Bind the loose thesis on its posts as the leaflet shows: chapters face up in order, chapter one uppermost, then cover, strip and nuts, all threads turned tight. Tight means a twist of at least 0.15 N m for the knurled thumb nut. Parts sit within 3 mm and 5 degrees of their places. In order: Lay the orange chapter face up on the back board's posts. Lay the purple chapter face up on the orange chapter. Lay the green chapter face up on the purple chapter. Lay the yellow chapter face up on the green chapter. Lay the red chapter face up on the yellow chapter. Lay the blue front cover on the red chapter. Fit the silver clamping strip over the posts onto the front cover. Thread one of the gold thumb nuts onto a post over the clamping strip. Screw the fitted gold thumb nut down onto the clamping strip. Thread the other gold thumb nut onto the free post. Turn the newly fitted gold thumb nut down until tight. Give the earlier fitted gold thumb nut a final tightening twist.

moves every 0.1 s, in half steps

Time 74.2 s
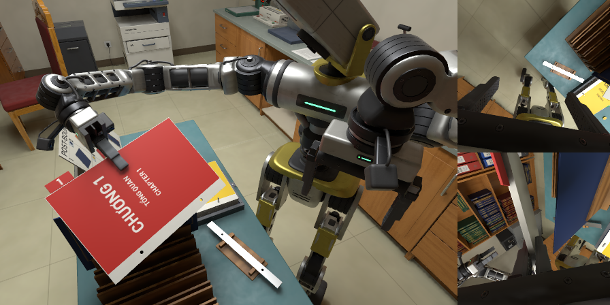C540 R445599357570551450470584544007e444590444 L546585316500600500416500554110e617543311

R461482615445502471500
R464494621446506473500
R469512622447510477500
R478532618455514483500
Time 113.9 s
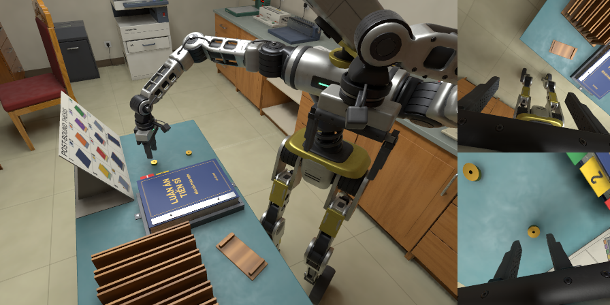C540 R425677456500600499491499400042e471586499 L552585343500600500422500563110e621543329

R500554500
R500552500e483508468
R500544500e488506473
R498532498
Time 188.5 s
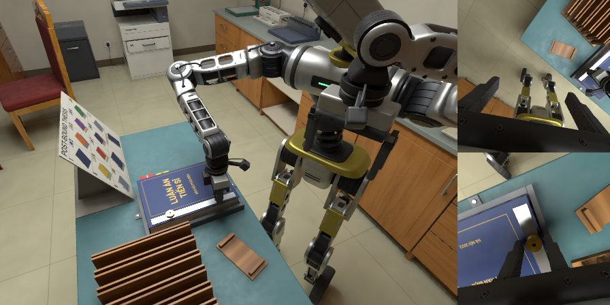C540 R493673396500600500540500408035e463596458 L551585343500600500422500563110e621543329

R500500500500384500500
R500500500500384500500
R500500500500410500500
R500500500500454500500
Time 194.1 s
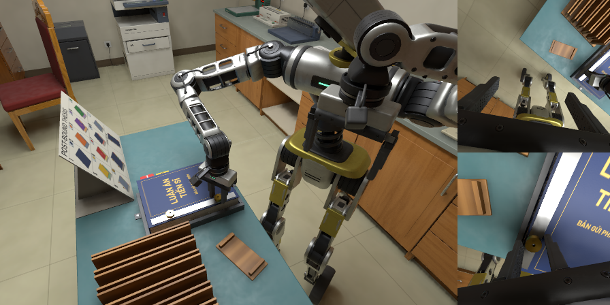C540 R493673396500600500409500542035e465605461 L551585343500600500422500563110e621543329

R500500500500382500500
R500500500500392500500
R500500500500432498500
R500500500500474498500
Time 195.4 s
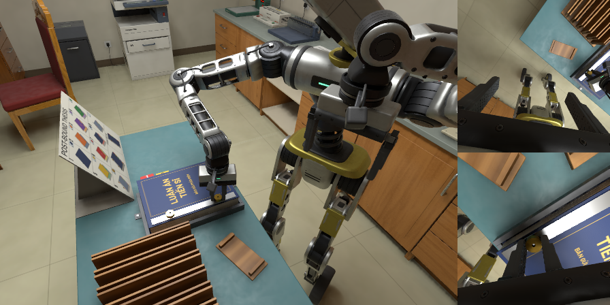C540 R493673396500600500400500499025e464602460 L551585343500600500422500563110e621543329

R500500500500594500500e502506502
R500500500500596500500
R500500500500596500500
R500500500500596500500
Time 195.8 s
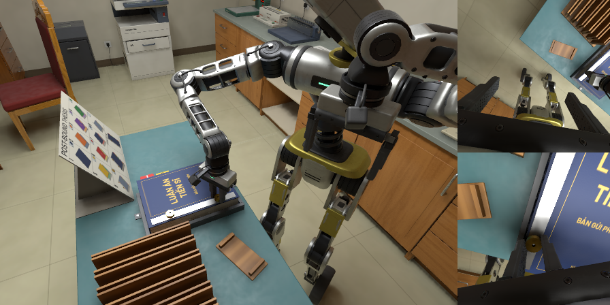C540 R493673396500600500423500563024e465604461 L551585343500600500422500563110e621543329

R500500500500598500500
R500500500500596500500
R500500500500584500500
R500500500502566500500
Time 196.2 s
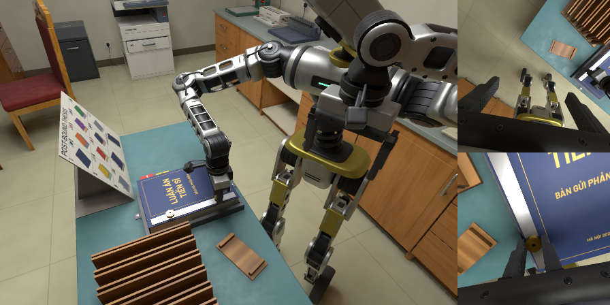C540 R493673396500600500476500597025e466607462 L551585343500600500422500563110e621543329

R500500500502538500500
R500500500500514500500
hold
hold
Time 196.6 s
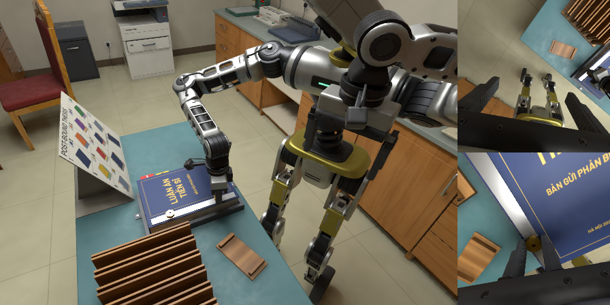C540 R493673396500600500487500599025e466608462 L551585343500600500422500563110e621543329

R498500500500528500500e498496500
R500500500500554500500
R500500500500562500500
R500500500500562500500
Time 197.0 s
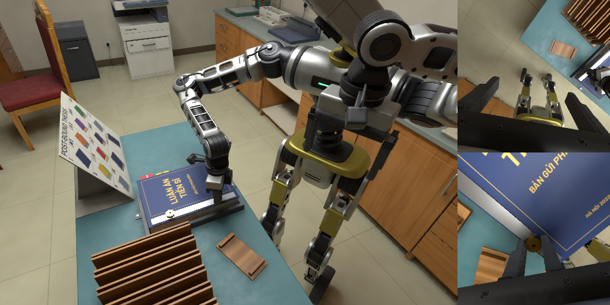C540 R493673396500600500522500598025e466609462 L551585343500600500422500563110e621543329

R500500500500564500500
R500500500500560500500
R500500500500538500500
hold
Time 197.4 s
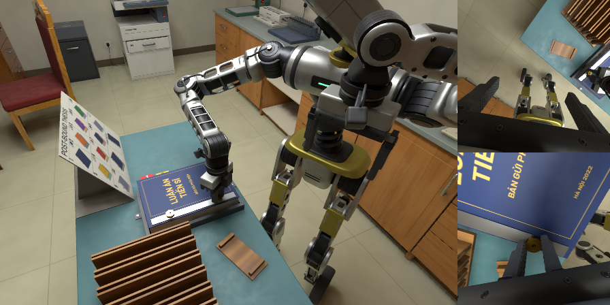C540 R493673396500600500553500585024e467610463 L551585343500600500422500563110e621543329

hold
R500500500500500500518
hold
hold
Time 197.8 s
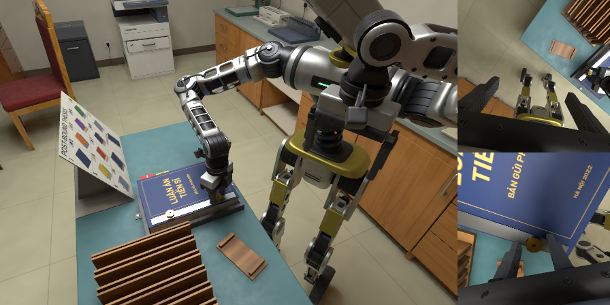C540 R493673396500600500554500584042e467610463 L551585343500600500422500563110e621543329

hold
R500494500
R496466498500498500500
R487438493500494500500
R458442480500480500500
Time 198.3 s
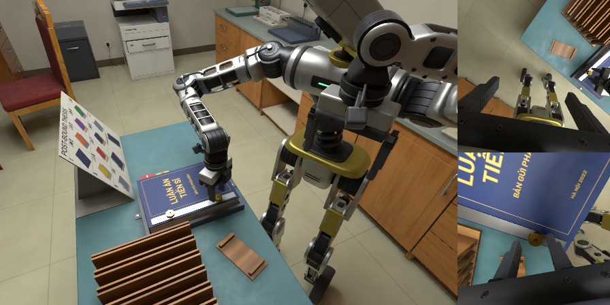C540 R492666395500600500552500585042e466608463 L551585343500600500422500563110e621543329

R428464468502466500500
R413482460502458500500
R409492458500456500500
R407502456498456500500
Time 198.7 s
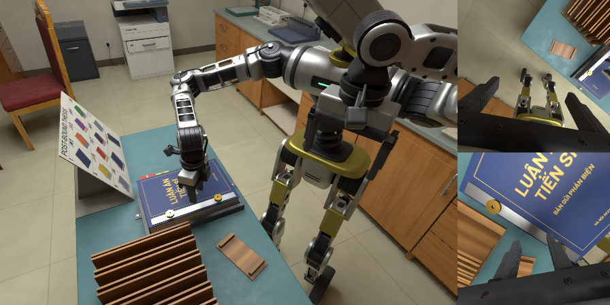C540 R474661387501600501526499597042e465604459 L551585343500600500422500563110e621543329

R409510458498456502500
R425532465500462502500
R442550473500472502500
R467554485500484502500
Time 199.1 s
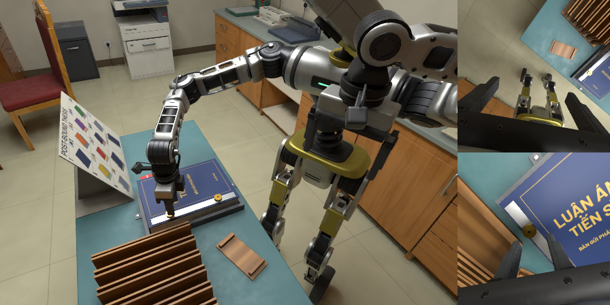C540 R458666380501600501499500600042e466604451 L551585343500600500422500563110e621543329

R488546495e505508490
R500528500
hold
hold
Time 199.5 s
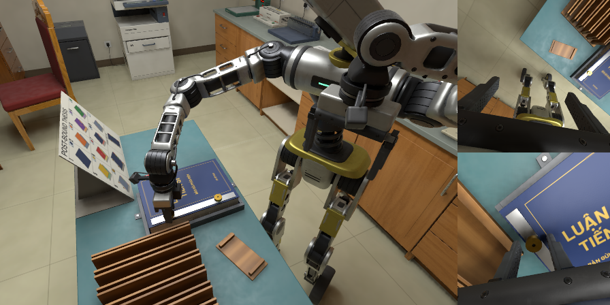C540 R457673379500600500496500600042e467606449 L551585343500600500422500563110e621543329

hold
R500500500500500500460
R500500500500500500460
R500500500500500500466
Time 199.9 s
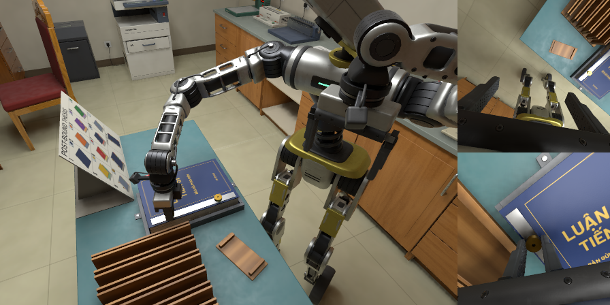C540 R457673379500600500496500600025e466606450 L551585343500600500422500563110e621543329

hold
R500500500500506500500
R500500500500540500500
R500500500500576500500
R500500500500594500500
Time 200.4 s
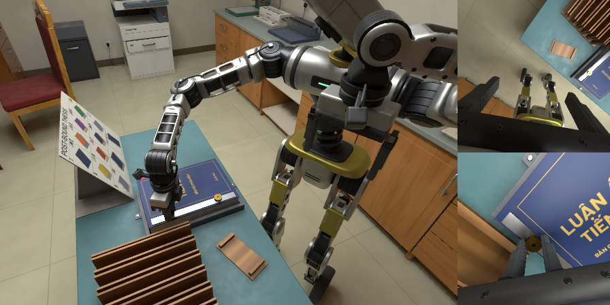C540 R457673379500600500523500597025e467606450 L551585343500600500422500563110e621543329

R500500500500598500500
R500500500500600500500
R500500500500592500500
R500500500500558500500
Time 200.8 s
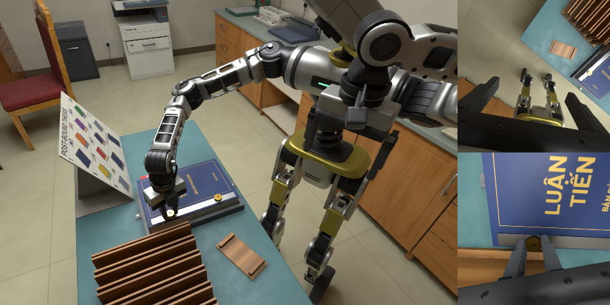C540 R457673379500600500581500559024e467608450 L551585343500600500422500563110e621543329

R500500500500524500500
hold
hold
R500500500500500500535
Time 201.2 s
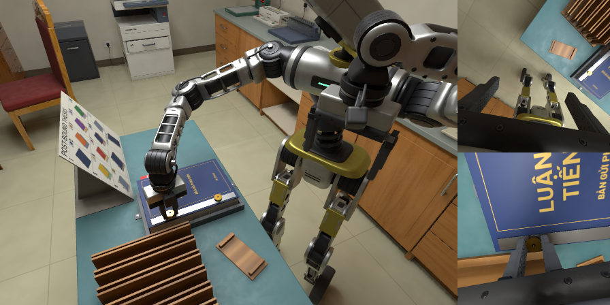C540 R457673379500600500586500551024e467608450 L551585343500600500422500563110e621543329

hold
hold
hold
R500496500
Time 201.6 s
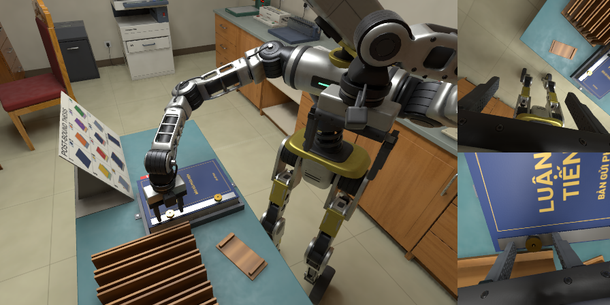C540 R457673379500600500586500551060e467608450 L551585343500600500422500563110e621543329

R500472500
R498444502
R485426511
R470420526
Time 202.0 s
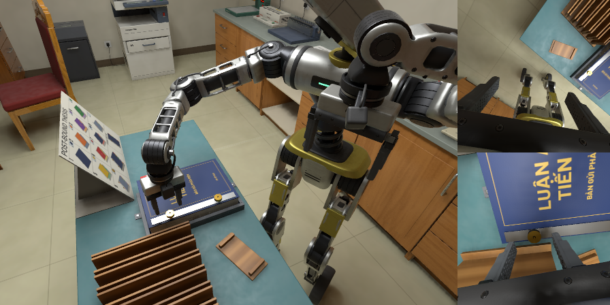C540 R455662380500600500586500551060e466604452 L552585343500600500422500563110e621543329

R450416540
R437418551
R429432556500502500500
R429448558
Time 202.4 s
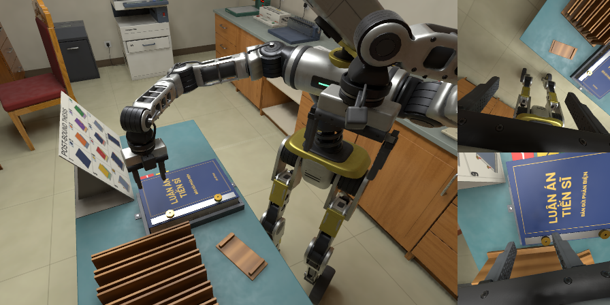C540 R443645390500600500586500551060e463597460 L552585343500600500422500563110e621543329

R437468551
R450484540
R472496524
R489498507
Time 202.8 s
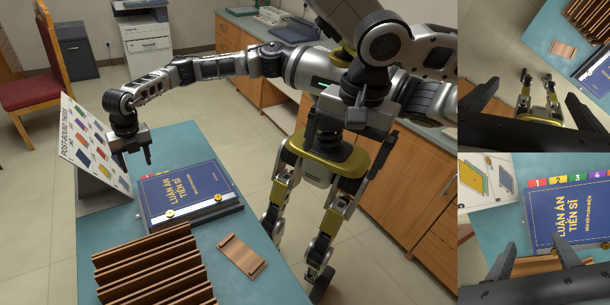C540 R432641399500600500586500550060e462594464 L551585343500600500422500563110e621543329

hold
hold
hold
hold
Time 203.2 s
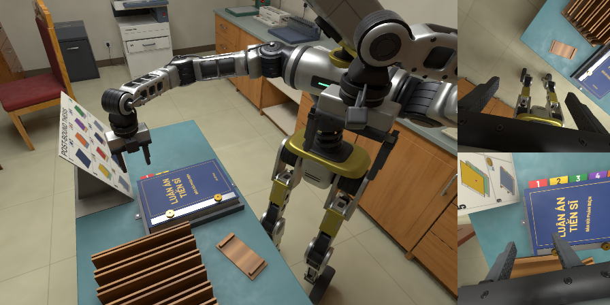C540 R432641399500600500586500550060e462594464 L551585343500600500422500563110e621543329

hold
hold
hold
hold
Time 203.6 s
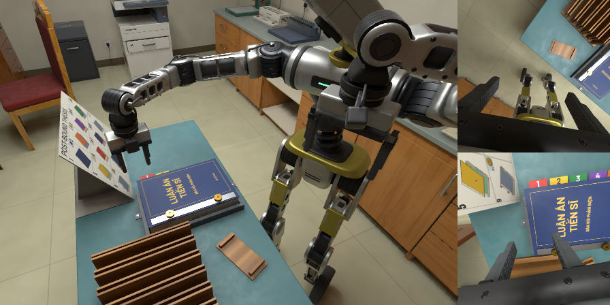C540 R432641399500600500586500550060e462594464 L551585343500600500422500563110e621543329

hold
hold
hold
hold
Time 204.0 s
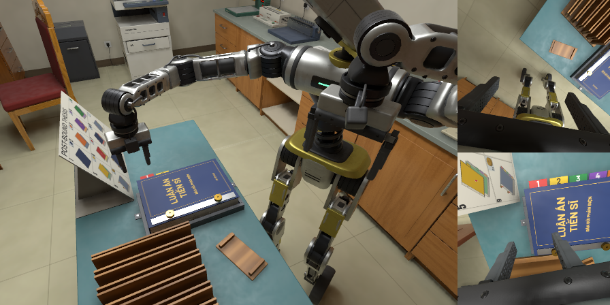C540 R432641399500600500586500550060e462594464 L551585343500600500422500563110e621543329

done
